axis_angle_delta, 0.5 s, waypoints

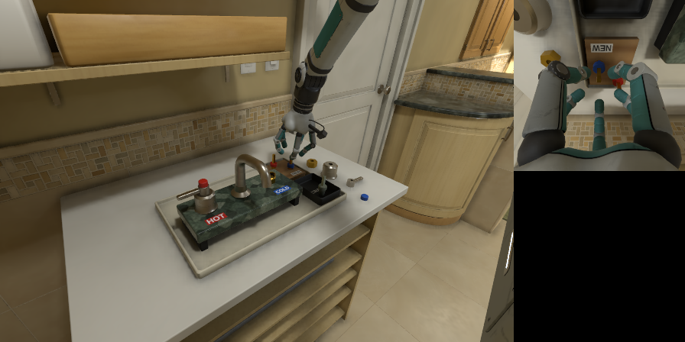R 672 -289 96, 21 -3 -98, 88 45 17, 53, tips 0 -34 147, 32 -10 147, 20 28 146, -20 28 146, -33 -10 146. Base. Camera 205 346 469, 61 -61 -51, -71 -71 0

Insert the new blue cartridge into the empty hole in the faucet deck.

position: 0.0 -0.1 -2.5; rotation: 0.15 0.99 0.00 5.6; gripper: 4.0; thumb: 0.0 0.8 0.0; index: -0.7 0.3 0.0; middle: -0.4 -0.6 0.0; ring: 0.4 -0.6 0.0; little: 0.6 0.2 0.0
